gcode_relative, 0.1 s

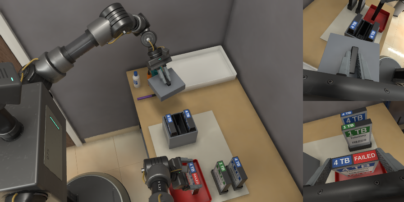R 618 -109 177, 79 6 -62, 8 -100 1, 102. L 594 330 256, 25 -66 -71, -94 -35 0, 15. Base. Camera 429 -443 1301, 6 54 -84, 98 -18 -4

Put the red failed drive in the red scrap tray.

T1 G91 G1 X0.2 Y-0.2 Z-5.2 A0.0 B0.0 C0.0 S91.6
T2 G91 G1 X0.0 Y0.0 Z0.0 A0.0 B0.0 C0.0 S0.0
